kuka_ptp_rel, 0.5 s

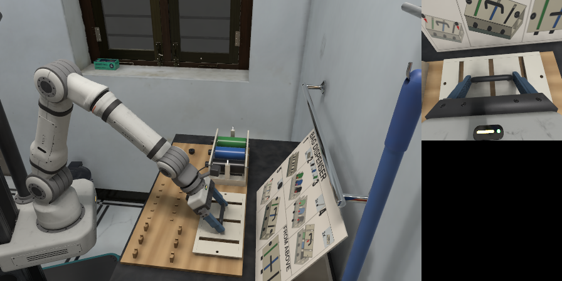R joints 35 16 111 23 17 -31, 566 -321 873, 55 -24 -80, -40 -91 0, 94. Torso joints 302. Base. Camera 337 -988 1551, 24 82 -51, 96 -28 0

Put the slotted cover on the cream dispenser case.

PTP_REL {A1 0.01, A2 -1.60, A3 -1.35, A4 -3.08, A5 2.70, A6 3.25}
GRIP(79.3)
